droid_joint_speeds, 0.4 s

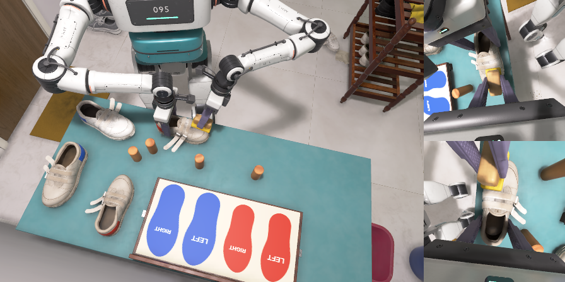R joints 88 16 -98 104 -93 83 -162, 381 -17 33, 0 -1 -100, 94 -33 0, 68. L joints 81 54 -87 127 79 -66 -38, 399 104 73, 18 -36 -92, -89 33 -31, 33. Torso joints 300. Base. Camera 875 59 961, -40 7 -91, 11 99 3

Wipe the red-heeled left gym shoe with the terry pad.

[-0.02, 0.01, -0.01, 0.00, -0.01, -0.02, -0.02, 0.55, 0.06, -0.12, -0.03, -0.53, 0.47, -0.21, -0.43, 1.00, 0.006, 0.000, 0.000, 0.000]
